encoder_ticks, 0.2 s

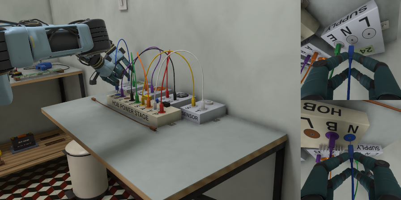R joints 91 -7 -105 71 -130 59 173, 583 157 904, 68 21 -70, -24 97 5, 4, tips 18 -9 129, 19 11 130, -19 5 128, -19 -4 128. L joints 93 37 -107 54 -64 47 69, 709 253 902, 47 -33 -82, 50 86 -6, 4, tips 18 9 129, 19 -11 130, -19 -4 128, -19 5 128. Torso joints 647. Base. Camera -4 -941 1199, 54 78 -30, 81 -58 -7
3080,1963,856,2854,565,2722,4017,4,18,-9,129,19,11,130,-19,5,128,-19,-4,128,3101,2465,836,2657,1317,2578,2837,4,18,9,129,19,-11,130,-19,-4,128,-19,5,128,647,0,0,2048

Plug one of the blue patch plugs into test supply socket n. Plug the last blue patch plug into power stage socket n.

3065,1969,865,2855,548,2722,4017,0,18,20,110,19,-32,94,-19,-31,97,-19,31,96,3096,2442,836,2622,1323,2602,2829,0,18,-18,112,19,33,91,-19,31,96,-19,-30,96,646,0,0,2048
